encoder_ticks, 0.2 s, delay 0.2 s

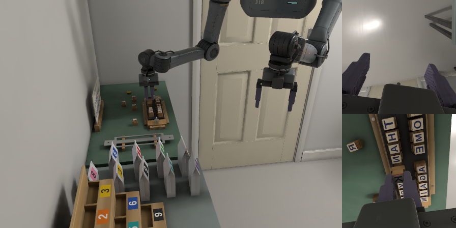R joints -6 7 37 96 62 -100 57, 243 -553 97, 0 0 -100, -41 91 0, 17. L joints 34 -14 -17 78 -3 -114 25, 565 29 291, 0 0 -100, 0 -100 0, 94. Torso joints 670. Base. Camera 1543 -15 773, -83 -27 -48, -30 95 -2
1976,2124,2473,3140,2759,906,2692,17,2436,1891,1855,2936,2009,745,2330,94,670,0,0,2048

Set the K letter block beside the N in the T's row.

1981,2171,2414,3069,2750,891,2744,9,2437,1891,1855,2935,2009,746,2330,94,670,0,0,2048
